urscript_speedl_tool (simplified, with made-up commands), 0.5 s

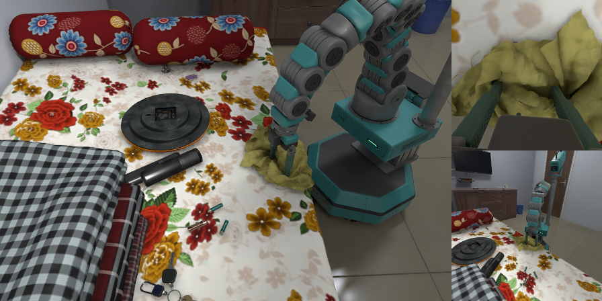R 153 757 709, 0 100 0, -41 0 91, 69. Camera 771, -1 70 71, 100 1 0

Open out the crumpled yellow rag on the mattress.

speedl(in_tool([-0.025, 0.002, 0.001, 0.01, -0.01, 0.49]), a=5)
rq_move(34)
